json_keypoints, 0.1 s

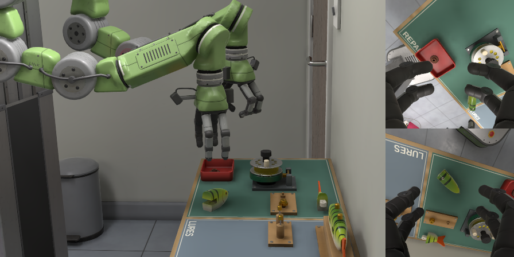R 492 -30 926, 0 0 -100, -57 82 0, 86, tips 19 -51 146, 18 51 146, -18 51 147, -18 -51 147. L 474 194 946, 0 0 -100, 94 -33 0, 45, tips 18 31 130, 18 -30 131, -18 -30 130, -18 30 130. Base. Camera 1023 -1315 1359, -40 88 -27, 92 40 -4
{"right": {"points": [492.1, -29.8, 1045.8, 521.9, -73.6, 925.8, 462.1, 13.8, 925.8], "thumb": [18.6, -51.1, 146.4], "index": [18.4, 50.8, 146.5], "middle": [-18.4, 50.8, 146.8], "ring": [-18.4, -50.9, 146.5]}, "left": {"points": [474.5, 193.7, 1065.6, 504.6, 183.0, 945.5, 443.3, 204.3, 945.7], "thumb": [18.2, 30.6, 130.1], "index": [18.4, -30.4, 130.7], "middle": [-18.4, -30.3, 130.4], "ring": [-18.4, 30.3, 130.4]}, "base": [0.0, 0.0, 0.000]}

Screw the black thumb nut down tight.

{"done": true}
